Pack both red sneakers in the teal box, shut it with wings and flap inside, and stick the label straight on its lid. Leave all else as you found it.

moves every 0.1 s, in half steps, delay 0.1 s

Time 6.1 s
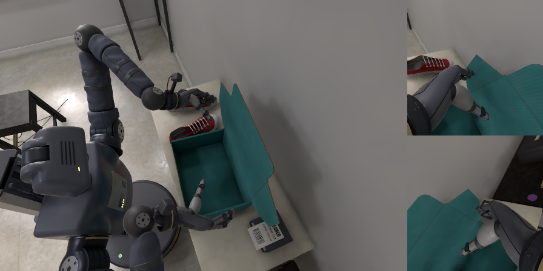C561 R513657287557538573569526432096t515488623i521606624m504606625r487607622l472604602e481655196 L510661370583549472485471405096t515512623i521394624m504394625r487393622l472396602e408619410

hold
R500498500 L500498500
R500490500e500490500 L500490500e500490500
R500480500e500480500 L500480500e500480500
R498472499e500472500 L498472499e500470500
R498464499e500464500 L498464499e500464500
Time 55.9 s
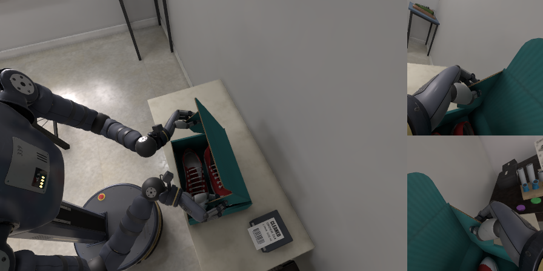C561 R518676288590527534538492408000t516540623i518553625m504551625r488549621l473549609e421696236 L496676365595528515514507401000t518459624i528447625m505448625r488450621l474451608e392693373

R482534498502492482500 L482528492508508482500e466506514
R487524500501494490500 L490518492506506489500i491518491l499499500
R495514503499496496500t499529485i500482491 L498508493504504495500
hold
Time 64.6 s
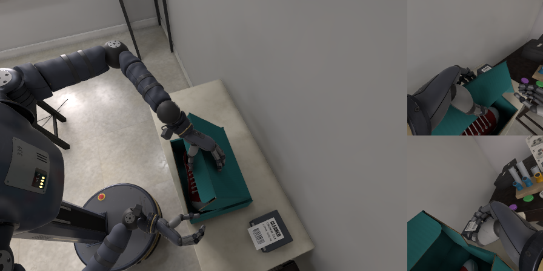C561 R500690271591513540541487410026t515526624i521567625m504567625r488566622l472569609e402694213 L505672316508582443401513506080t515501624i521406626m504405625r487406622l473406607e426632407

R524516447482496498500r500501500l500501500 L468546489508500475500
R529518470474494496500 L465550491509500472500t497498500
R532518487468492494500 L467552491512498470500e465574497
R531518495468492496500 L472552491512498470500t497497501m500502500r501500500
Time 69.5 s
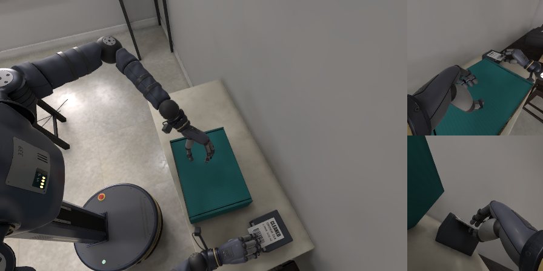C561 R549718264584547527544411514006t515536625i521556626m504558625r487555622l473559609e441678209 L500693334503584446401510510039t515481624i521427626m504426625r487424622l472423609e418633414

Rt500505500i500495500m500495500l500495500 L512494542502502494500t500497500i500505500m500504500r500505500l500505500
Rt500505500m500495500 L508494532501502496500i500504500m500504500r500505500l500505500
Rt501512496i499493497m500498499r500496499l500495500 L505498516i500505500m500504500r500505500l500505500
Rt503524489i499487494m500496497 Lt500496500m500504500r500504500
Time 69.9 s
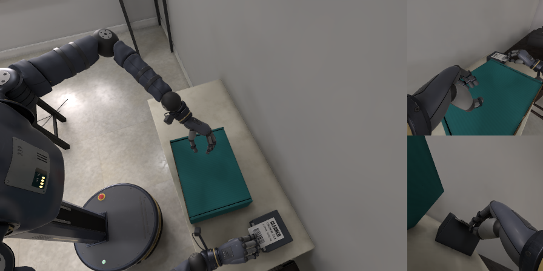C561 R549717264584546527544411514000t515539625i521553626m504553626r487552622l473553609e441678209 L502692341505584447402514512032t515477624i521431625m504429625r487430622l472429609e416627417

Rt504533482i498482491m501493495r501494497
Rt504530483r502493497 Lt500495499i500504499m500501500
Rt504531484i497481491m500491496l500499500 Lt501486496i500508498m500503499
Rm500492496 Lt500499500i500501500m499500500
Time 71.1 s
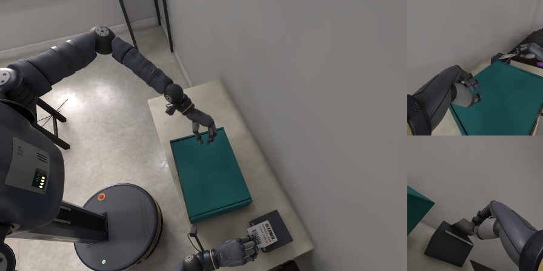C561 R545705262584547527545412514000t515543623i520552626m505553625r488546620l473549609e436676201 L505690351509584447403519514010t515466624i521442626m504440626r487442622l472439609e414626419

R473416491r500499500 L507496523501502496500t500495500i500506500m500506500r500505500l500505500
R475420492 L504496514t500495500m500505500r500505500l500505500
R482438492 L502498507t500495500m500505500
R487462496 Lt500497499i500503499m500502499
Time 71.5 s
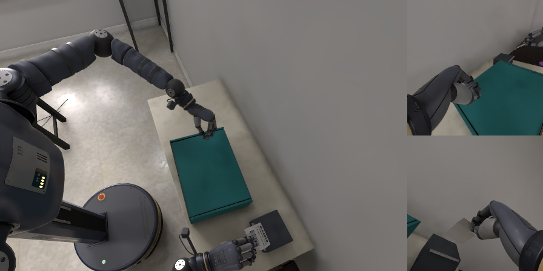C561 R540688260584547527545412514000t515543623i520552626m505553625r488545620l473549609e431671191 L506689356510585448403521515000t515461625i521448626m504447626r487448622l472446609e411630420

R494482498 Lt501488495i499508497m500504498
Lt503477490i499513494m501506497
Lt502485494i499509496m500504498
Lt501495499i500504498m500501500
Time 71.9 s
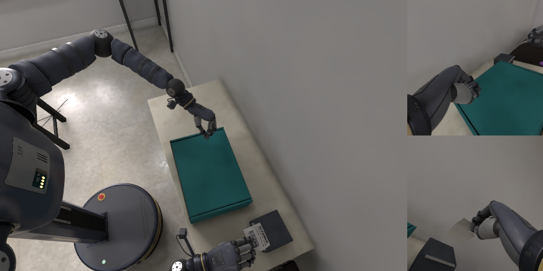C561 R539684259584547527544412514000t515543623i520552626m505553625r488545620l473549609e430669189 L506689356510585448403521515000t514456623i521449626m504450624r487449622l472447609e410631420

R499500502 Lt501500499i500502499m500499500
R494500511 Lt501499499
R486500523e503502503
R475500542 Lm500501500
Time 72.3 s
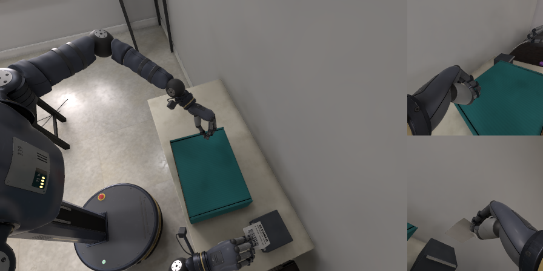C561 R538684261584547527544412514000t515543623i520552626m505553625r488545620l473549609e430670189 L506689356510585448403521515000t515458623i522448625m504449624r487449622l472447609e410631420

R468498559500502500500
R455500578
R450498587500502500500
R449498591e502538551
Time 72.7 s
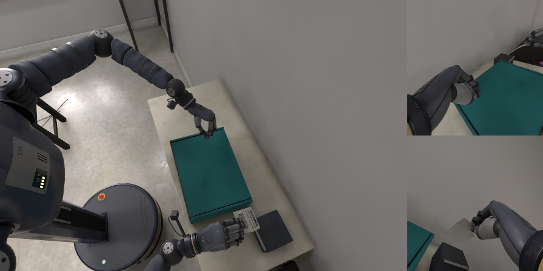C561 R530684275584547526545412514000t515543623i520552626m505553625r488545620l473549609e430674194 L506689356510585448403521515000t515458623i522448625m504450625r487449622l472447609e410631420

R448500593500502500500e503538556
R448498593500502500500e500540563
R449498591500502500500e496540568
R449498591500502500500e495536572
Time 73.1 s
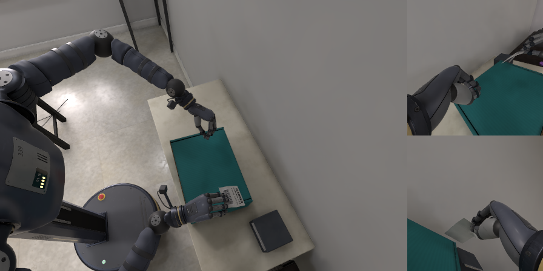C561 R519684295585547524545412513000t515543623i520552626m505553625r488545620l473549609e430683206 L506689356510585448403521515000t515458623i522448625m504450625r487449622l472447609e410631420

R449500591500502500500e492534575
R455506586500502500500e489530577
R460512582e490524575
R468520572e491518565 L501502496
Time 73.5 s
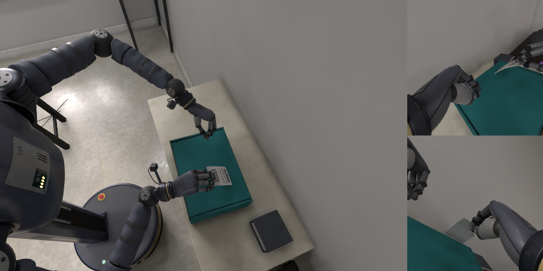C561 R508685314585547523545412512000t515543623i520552626m505553625r488545620l473549609e428690222 L506689356510585448403521515000t515458623i522448625m504450625r487449622l472447609e410631420

R474528559t505528485i499479490r500499500e491514554 L501506492
R478534541500500500500e489510539 L503512484502502501500
R482538523 L504518476504504499500
R484540510 L504522470510508501500i499503499e527496482
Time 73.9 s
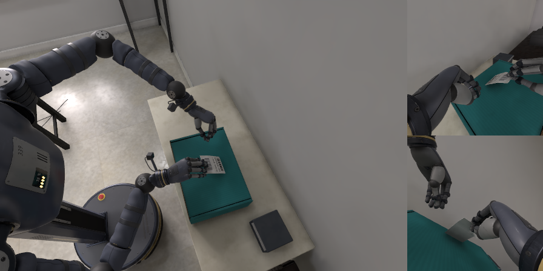C561 R503691326585547522545412512000t515543623i521552626m505553625r488544620l473549609e426694234 L507691354510585448403521516000t515458623i522448625m504450625r487449622l472447609e412631419

R484538499500500500500 L502524467516514503500e533492477
R485534495 L503520472520520502500e533488477
R489532494 L500518475523522501500i500503499e531490477
R492526497 L499512479523522499500e526494479
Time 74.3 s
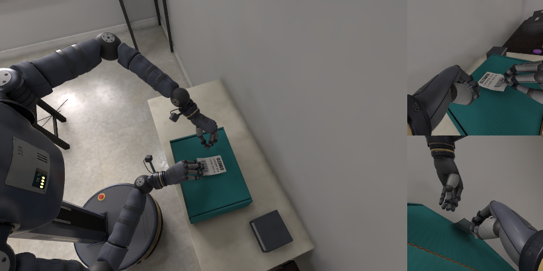C561 R500699326586547522545412512000t515543623i521552626m505553625r488544620l473549609e423695235 L507696347503591459406517529000t515458623i521448626m504450625r487449622l472447609e418630415

R494520498 L499510483521518501500e523494480
R496516499r500498499 L499506489515512501500e517492487
R499512497 L500504494509508499500
R501508498 L501500496504504499500
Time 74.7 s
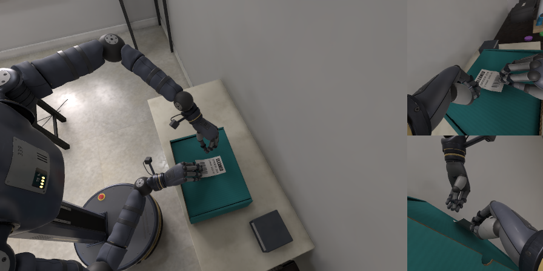C561 R499702326586546523545411512000t515543623i521552626m505553625r487545621l473549609e422695234 L506698345499596471410512542000t515458623i522449626m504450625r487449622l472447609e423628411

L501500498
Rt504527486r502496498
hold
hold
hold
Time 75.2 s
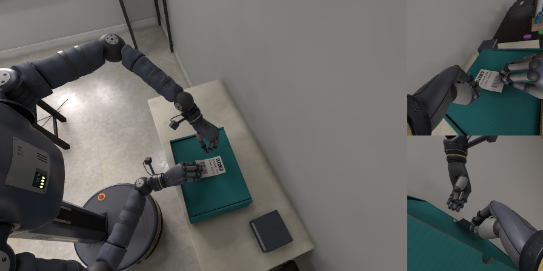C561 R498703326586546522545411512000t515543623i521552626m505553625r488546621l473549609e422695234 L506698345499596472411511543000t515458623i522449626m504450625r487449622l472447609e424628410

hold
L503502499t501497500i499504499
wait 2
Li500503499
Rr501495497
L502500494502502501500
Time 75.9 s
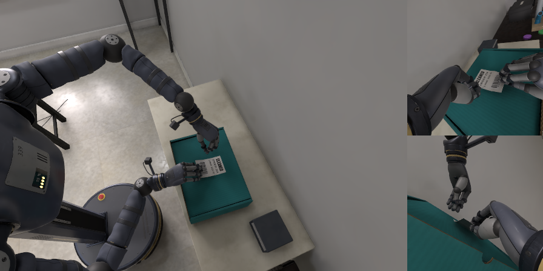C561 R498703326586546523545411512000t515543623i521552626m505553625r488546621l473549609e422695234 L507699344499596472411511543000t515458624i521449626m504450625r487449622l472447609e424628410

L505502485506506500500
L508508469513514498500
L513512454518520496500t500497499
L514516446521522494500
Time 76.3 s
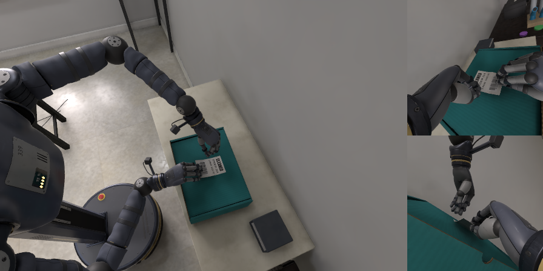C561 R498703326586546522545411512000t515543623i521552626m505553625r488546621l473549609e422695234 L508700340498598479414509551000t515458624i521449626m504450625r487449622l472447609e427628407

L511518447520520496500
L506518458513514498500e530494459
L503518472507506498500e520496473
L501518485503502499500
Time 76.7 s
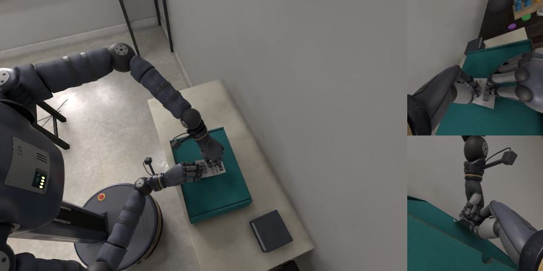C561 R498703326586546523545411512000t516543623i521552626m505553625r488546621l473549609e422695234 L510704330498600491421504562000t514458624i521449626m504450625r487449622l472447609e434627398

L498516493t501493497i499505498m500501499
Rm500492497r501493496 L498514499t503480491i499512495m500505498
Lt505470484i498517491m501508496
hold
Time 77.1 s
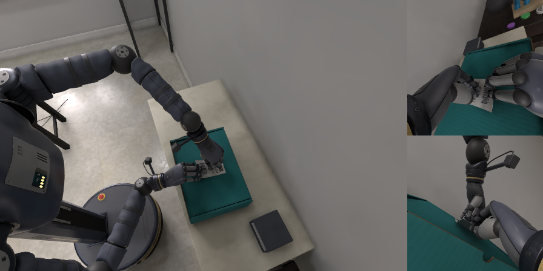C561 R498703326586547522545412512000t516542624i521552626m505552625r487547621l473549609e422695234 L510705329499600492422504562000t514455622i522450625m504450625r487449622l472447609e436628396

hold
Rt503528486m500494497r502492496
Rt501515495i499490496m500497499r501496498 Li498516492
Rt501500500i500499500m500499500r501500500 L498508499502500501500i497517492
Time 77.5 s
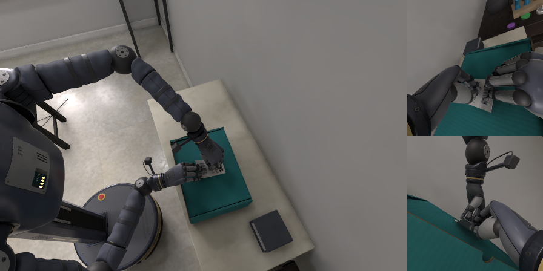C561 R498703326586547522545412512000t516542624i521552626m505552625r486546621l473549609e422695234 L510705329499600491422505562000t514453622i522450625m505450625r487449622l472447609e436628396

Rt500499500i500502500m500502500r500502500l500502500
Rt500498499i500504500m500503499r500503500l500503500
Rt499498499i500505500m500504500r500503499l500504500
Rt499493500i500510500m500508500r499510500l499511500 Lt504482491i497513494m499506497
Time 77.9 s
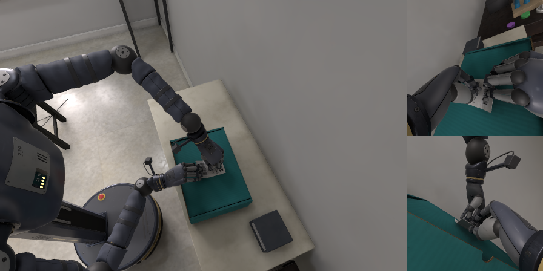C561 R499703325586547522545412512000t516539624i520554626m505554624r486550621l473552609e422695234 L510706329499600492422504562000t514452621i523450625m505450624r487449622l472447609e436628395

Rt499485500i500513500m500512501r500516501l500517500 L499504502t502490496i498508497m499503499
Rt499485500i500510500r500512500 Lt501499499i500504499m499500500
Rt499488499r501509500 Lt501504500i501502500m500499501
Rt499489500i501501500r501504500l500503500 Li500501500m500498501
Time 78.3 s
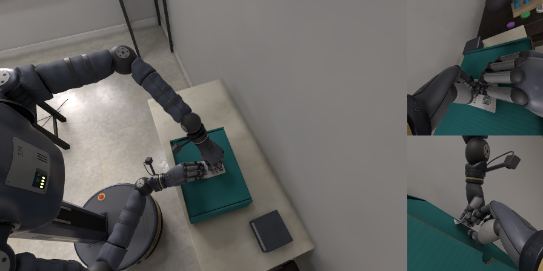C561 R499703325586546522545411512023t516529623i520567626m505566626r486564621l473568609e422695234 L510706329499600492422504562000t514455622i522449626m504450624r487449622l472447609e436628395

Rt499489501
hold
Rt499490502
Rt499490502
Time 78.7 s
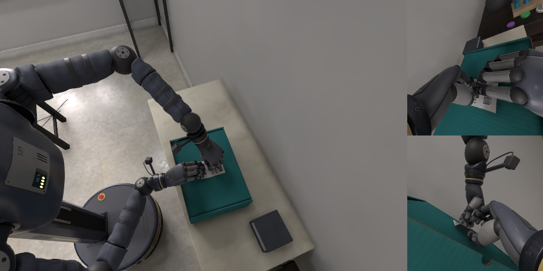C561 R499702325586546522545411511026t515526623i521567626m505567626r487567621l473570609e423695234 L510706329499600492422504562000t514457622i522449626m504450624r487449622l472447609e436628395

hold
R498504499
R498502499t499489502 Lm500499501
R498500499
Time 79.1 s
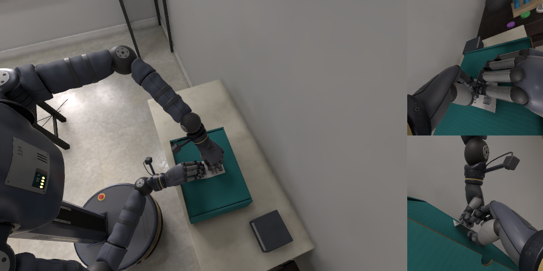C561 R499702325586546522545411511027t515525624i521567626m505567626r487567621l473570609e423695234 L510706329499600492422504562000t514457622i522449626m504450624r487449622l472447609e436628395

R498500499
R500500500t499492501
R500500500
R498498499t499494501 Li500501500
